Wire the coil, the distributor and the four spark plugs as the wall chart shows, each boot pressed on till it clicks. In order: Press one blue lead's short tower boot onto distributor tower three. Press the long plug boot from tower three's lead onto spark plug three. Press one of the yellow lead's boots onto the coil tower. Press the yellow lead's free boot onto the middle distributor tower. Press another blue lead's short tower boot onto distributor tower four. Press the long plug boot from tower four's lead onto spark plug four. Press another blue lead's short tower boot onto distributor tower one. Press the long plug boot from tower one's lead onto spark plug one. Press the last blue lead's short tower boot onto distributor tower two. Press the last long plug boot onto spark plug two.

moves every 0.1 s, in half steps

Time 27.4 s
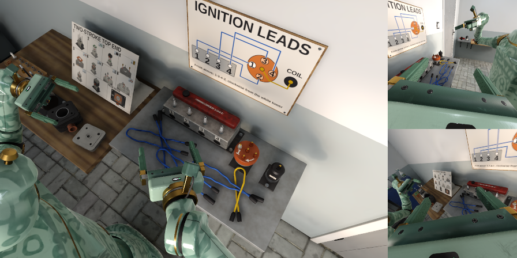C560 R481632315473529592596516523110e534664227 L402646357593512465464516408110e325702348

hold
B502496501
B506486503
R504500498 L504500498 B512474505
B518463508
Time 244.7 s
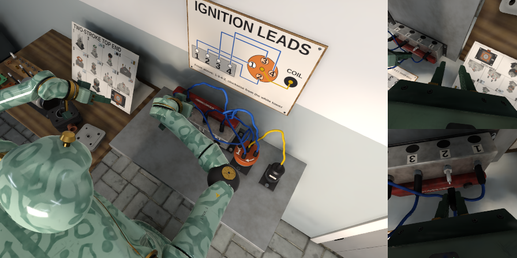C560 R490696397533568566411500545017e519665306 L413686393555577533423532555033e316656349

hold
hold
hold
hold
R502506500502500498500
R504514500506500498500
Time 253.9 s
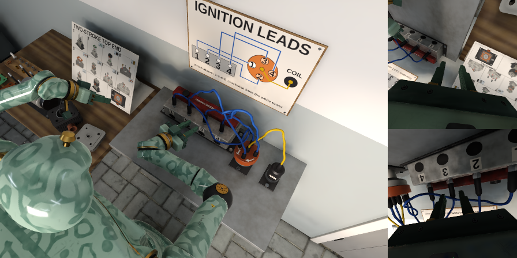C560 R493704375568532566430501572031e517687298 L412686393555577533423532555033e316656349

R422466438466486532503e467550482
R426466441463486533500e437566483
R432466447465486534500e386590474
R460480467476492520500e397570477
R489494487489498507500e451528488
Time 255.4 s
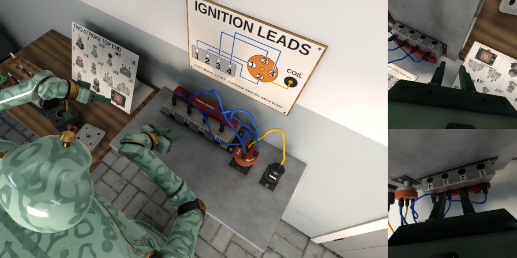C560 R478697363548565559422500563034e496705292 L412686393555577533423532555033e316656349

done
